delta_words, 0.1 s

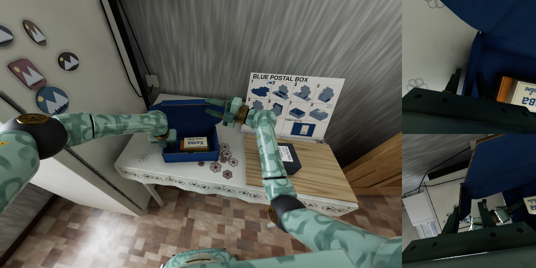R 30 354 460, -90 3 44, -1 100 -7, 40. L -165 563 422, -1 97 24, 100 0 4, 36. Base. Head -6 49. Camera 1336, 0 75 66, 100 0 0

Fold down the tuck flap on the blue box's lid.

R right 1 up 1 close 1 L up 2 near 1 tipaway 0 B500500500
